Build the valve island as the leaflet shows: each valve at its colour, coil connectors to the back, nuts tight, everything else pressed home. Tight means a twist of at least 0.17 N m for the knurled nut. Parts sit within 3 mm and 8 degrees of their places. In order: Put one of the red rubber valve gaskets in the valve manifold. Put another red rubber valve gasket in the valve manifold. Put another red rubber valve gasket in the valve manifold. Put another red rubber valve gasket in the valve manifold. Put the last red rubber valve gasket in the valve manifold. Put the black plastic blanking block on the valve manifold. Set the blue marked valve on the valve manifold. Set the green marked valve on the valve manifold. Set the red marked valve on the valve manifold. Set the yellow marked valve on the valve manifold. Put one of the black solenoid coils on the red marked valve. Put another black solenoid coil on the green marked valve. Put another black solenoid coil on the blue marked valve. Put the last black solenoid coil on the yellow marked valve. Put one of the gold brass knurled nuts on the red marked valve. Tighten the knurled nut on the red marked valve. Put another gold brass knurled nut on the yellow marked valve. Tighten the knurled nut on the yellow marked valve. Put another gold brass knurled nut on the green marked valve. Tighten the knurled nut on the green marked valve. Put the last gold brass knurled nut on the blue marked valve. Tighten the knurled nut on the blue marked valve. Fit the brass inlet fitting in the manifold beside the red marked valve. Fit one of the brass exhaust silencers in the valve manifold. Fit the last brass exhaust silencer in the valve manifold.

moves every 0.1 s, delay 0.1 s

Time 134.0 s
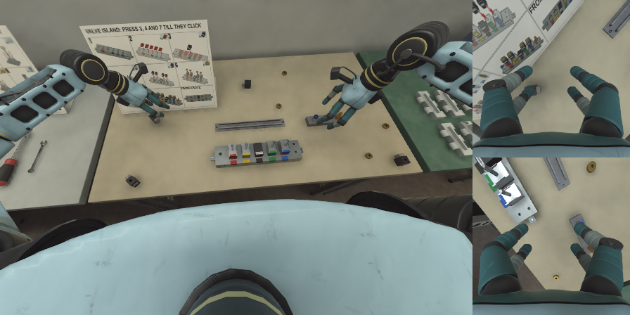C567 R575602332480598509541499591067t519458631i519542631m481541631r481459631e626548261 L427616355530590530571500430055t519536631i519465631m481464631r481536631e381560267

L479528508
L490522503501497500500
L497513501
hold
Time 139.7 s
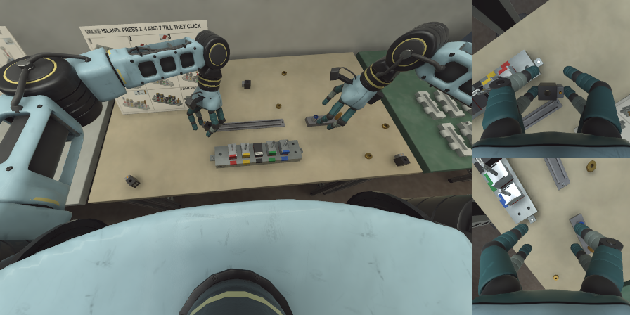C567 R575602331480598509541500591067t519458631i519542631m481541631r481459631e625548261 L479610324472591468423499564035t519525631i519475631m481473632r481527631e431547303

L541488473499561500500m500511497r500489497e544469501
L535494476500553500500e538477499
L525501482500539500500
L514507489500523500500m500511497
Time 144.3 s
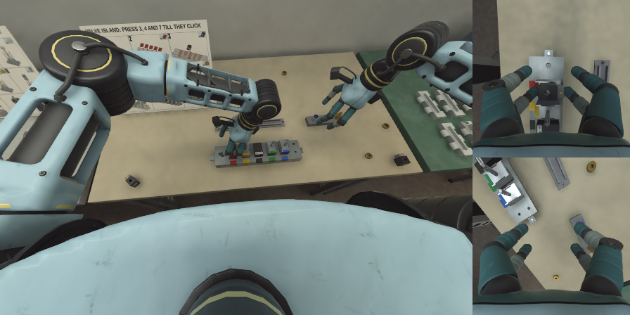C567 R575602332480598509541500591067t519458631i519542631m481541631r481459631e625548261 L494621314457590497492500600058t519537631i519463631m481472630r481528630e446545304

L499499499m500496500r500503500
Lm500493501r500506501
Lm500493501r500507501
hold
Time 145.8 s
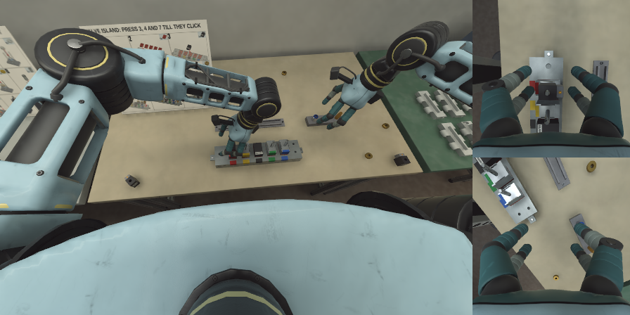C567 R575602331480598509541500591067t519458631i519542631m481541631r481459631e625548261 L493618314457590497491500600057t519537631i519463631m481464631r481536631e445544304

L459485490500447500500
L450493488499437500500e440501494
L446500487499432500500e430501487
L445503486499430500500e424503479
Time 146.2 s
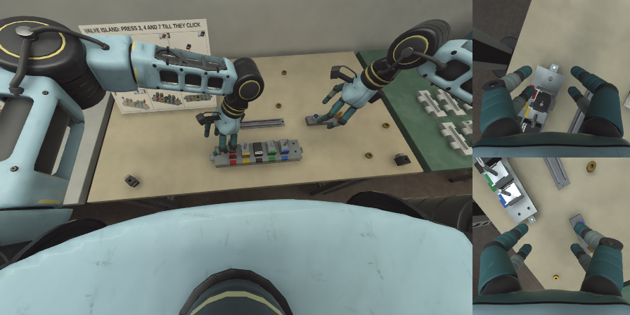C567 R574602332480598509541500591067t519458631i519542631m481541631r481459631e625547261 L483613312464591479448499586056t519536631i519464631m481464631r481537631e432541303

L445504485499429500500e423503471
L444504484499429500500e420504460
L444504484499429500500e421502449
L443504483499429500500e424504438
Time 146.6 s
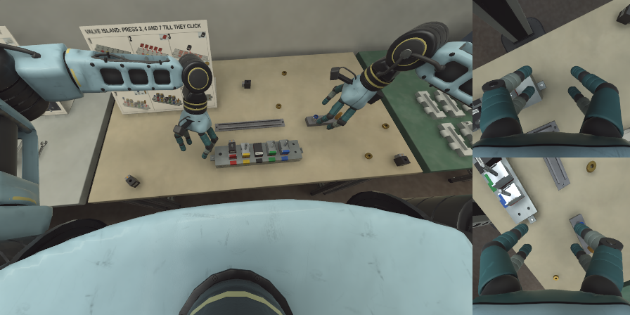C567 R575602332480598509541500591067t519458631i519542631m481541631r481459631e625548261 L467614307489591460404500527056t519536631i519464631m481464631r481537631e408542295

L444505483499429500500e428506426
L444504482499429500500e435508415
L445504481499429500500e445511406
L446504481499430500500
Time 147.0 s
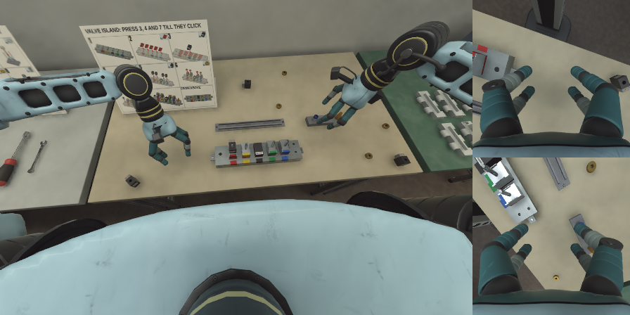C567 R575602332480598509541500591067t519458631i519542631m481541631r481459631e626548261 L451616303520591463412500452056t519536631i519464631m481464631r481537631e385543274

L447504481499430499500
L448504482500430500500
L448505482500430500500
L448505482500430500500e511520397
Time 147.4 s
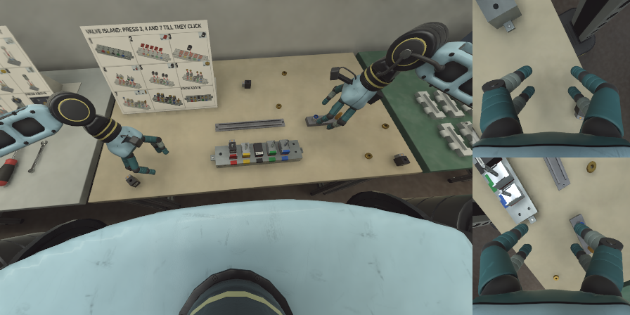C567 R575602332480598509541500591067t519458631i519542631m481541631r481459631e626548261 L434617298541590487470500405056t519536631i519464631m481464631r481537631e373549242

L449507481499431500500e521518406
L452509482499434500500e527515419
L459515485500443500500e526508440
L468520488500455500500e521505460
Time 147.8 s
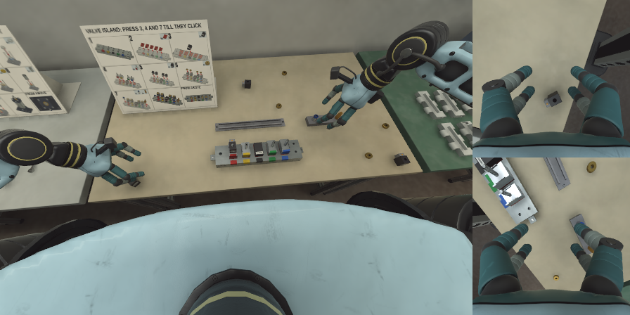C567 R575602332480598509541500591067t519458631i519542631m481541631r481459631e626548261 L418619294538590518543500410056t519536631i519464631m481464631r481537631e377554212

L479522492500471500500
L489519495
hold
L499507498
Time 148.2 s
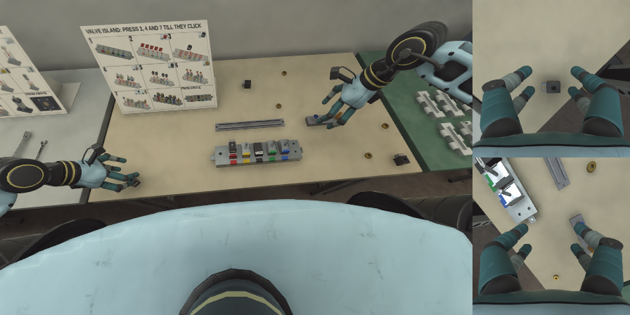C567 R575602332480598509541500591067t519458631i519542631m481541631r481459631e626548262 L410625292529590532575500434056t519536631i519464631m481464631r481537631e382556202

hold
hold
hold
hold
hold
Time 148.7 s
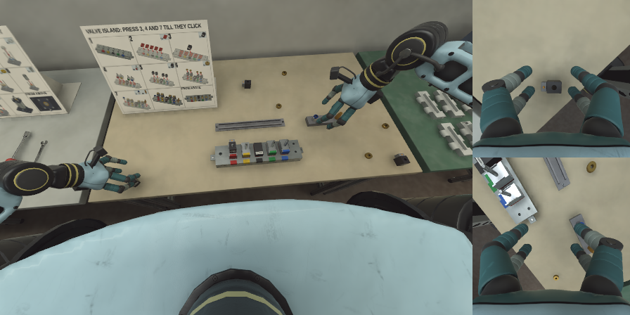C567 R575602332480598509541500591067t519458631i519542631m481541631r481459631e626548262 L409627292528590532576500435056t519536631i519464631m481464631r481537631e382555202

hold
hold
L501499500
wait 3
L501505500
L501511500
L501518500500501500500
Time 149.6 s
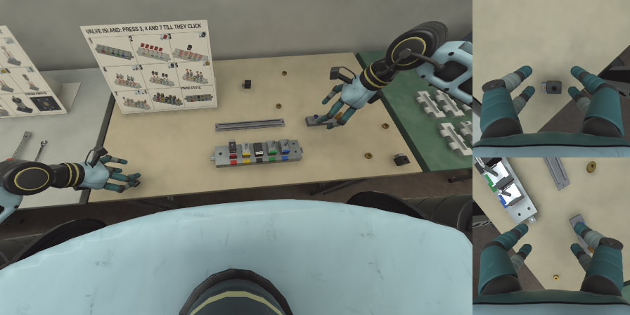C567 R575602332480598509541500591067t519458631i519542631m481541631r481459631e626548262 L410628292528590532576500435056t519536631i519464631m481464631r481537631e381555203

L500522499
L500520499e493494512
L500516499e494494510
Le496495507
